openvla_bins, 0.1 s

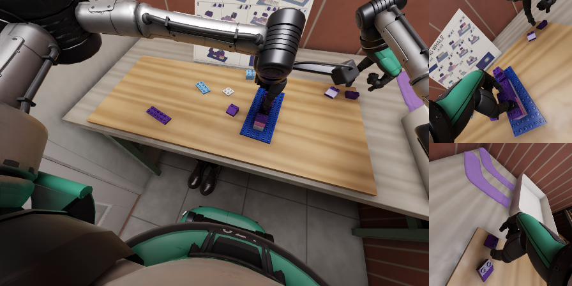R 479 -188 493, 4 48 88, 94 29 -20, 32, tips 15 15 125, 15 79 125, 6 44 74, -10 40 66, -22 39 60. L 151 -122 424, 2 48 88, -41 80 -43, 15, tips 17 -25 124, 17 -65 126, 6 -45 63, -10 -43 56, -22 -42 50. Base. Camera 422, -4 -49 -87

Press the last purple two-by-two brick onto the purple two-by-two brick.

128 128 128 128 128 128 85 128 128 128 128 128 128 128 128 128 128 128 128 128 128 128 128 128 128 128 128 128 1 128 128 128 128 128 128 128 128 128 128 128 128 128 128 128 128 128 128
